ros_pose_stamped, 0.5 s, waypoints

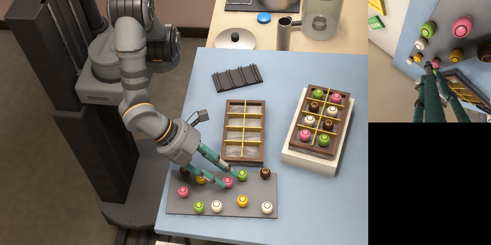R 441 -307 918, 67 -4 -74, -74 5 -67, 38. Base. Camera 571 -888 1947, -21 57 -80, 97 19 -12
pose: {position: {x: 0.4409, y: -0.3075, z: 0.9177}, orientation: {x: -0.639, y: 0.681, z: -0.260, w: 0.245}}
gripper: {position: 0.0377}
base: {forward: 0.0000, left: 0.0000, turn_left: 0.000}

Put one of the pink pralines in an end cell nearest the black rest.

pose: {position: {x: 0.4476, y: -0.3075, z: 0.9010}, orientation: {x: -0.636, y: 0.684, z: -0.261, w: 0.244}}
base: {forward: 0.0000, left: 0.0001, turn_left: 0.000}
